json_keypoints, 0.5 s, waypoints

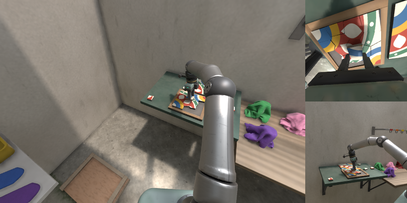R 692 -87 69, -11 -17 -98, 81 -59 1, 40. Camera 14 154 665, 72 4 -70, 5 -100 0
{"arm": {"points": [705.3, -66.4, 186.7, 667.6, -69.4, 69.0, 715.8, -104.5, 69.6]}}

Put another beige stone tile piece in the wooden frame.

{"arm": {"points": [684.8, -134.5, 186.6, 658.5, -109.3, 69.0, 661.5, -163.9, 69.3]}}
